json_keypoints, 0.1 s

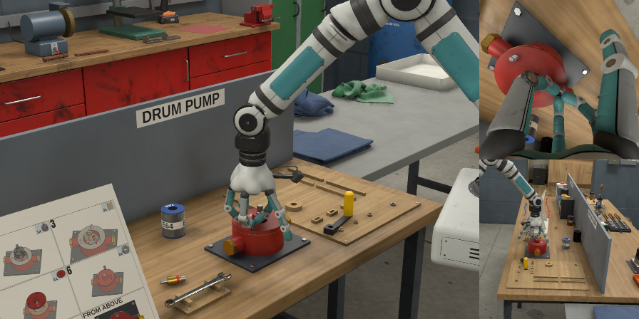R 578 81 924, 0 0 -100, 55 83 0, 9, tips 0 -12 133, 94 -30 143, 7 10 133, -8 10 133, -98 -31 141. Base. Camera -1 1384 1613, 40 -85 -35, -91 -42 -1
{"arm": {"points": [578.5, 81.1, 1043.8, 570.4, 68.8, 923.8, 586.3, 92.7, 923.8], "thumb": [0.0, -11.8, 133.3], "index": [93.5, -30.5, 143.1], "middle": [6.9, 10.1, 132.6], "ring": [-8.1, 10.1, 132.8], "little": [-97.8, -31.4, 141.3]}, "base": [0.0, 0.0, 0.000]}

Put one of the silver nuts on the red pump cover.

{"arm": {"points": [578.2, 81.3, 1041.1, 572.7, 72.6, 921.2, 583.7, 89.3, 921.1], "thumb": [0.0, -8.0, 129.8], "index": [94.3, -30.5, 142.5], "middle": [4.5, 7.9, 130.6], "ring": [-5.5, 6.5, 129.8], "little": [-98.3, -31.7, 140.9]}, "base": [0.1, 0.1, 0.000]}
